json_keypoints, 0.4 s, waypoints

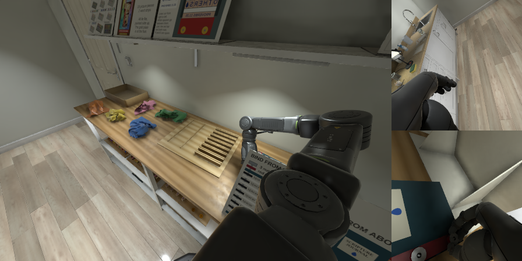R 162 -532 63, 0 0 -100, -72 70 0, 10, tips 15 36 124, 25 62 125, 5 59 124, -10 42 56, -22 41 52. L 275 380 344, 0 0 -100, -87 -50 0, 96, tips 15 12 123, 21 -106 124, 4 -106 125, -13 -107 122, -28 -104 102. Base. Head -43 39. Camera 52 -60 620, 57 -53 -62, -68 -73 0
{"right": {"points": [162.2, -531.2, 183.1, 172.8, -542.1, 63.1, 151.4, -521.2, 63.0], "thumb": [14.8, 35.5, 123.9], "index": [24.6, 62.0, 125.0], "middle": [5.1, 58.8, 124.4], "ring": [-9.8, 42.2, 56.5], "little": [-21.7, 40.6, 51.6]}, "left": {"points": [275.0, 380.1, 463.6, 225.0, 351.3, 343.4, 325.5, 409.4, 343.8], "thumb": [15.1, 12.0, 123.1], "index": [21.1, -105.7, 124.2], "middle": [4.0, -106.2, 125.3], "ring": [-12.5, -106.9, 121.5], "little": [-28.1, -104.4, 102.2]}, "base": [0.0, 0.0, 0.000], "head": [-0.753, 0.673]}

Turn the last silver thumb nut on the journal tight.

{"right": {"points": [161.5, -531.5, 183.2, 167.2, -539.9, 63.2, 155.6, -523.7, 63.2], "thumb": [18.0, 61.6, 112.6], "index": [21.9, 48.6, 120.4], "middle": [5.1, 47.5, 119.2], "ring": [-9.9, 42.3, 56.1], "little": [-21.4, 41.0, 51.2]}, "left": {"points": [274.8, 380.2, 463.5, 225.0, 351.4, 343.3, 325.4, 409.5, 343.7]}, "base": [-0.1, 0.0, 0.000], "head": [-0.751, 0.672]}
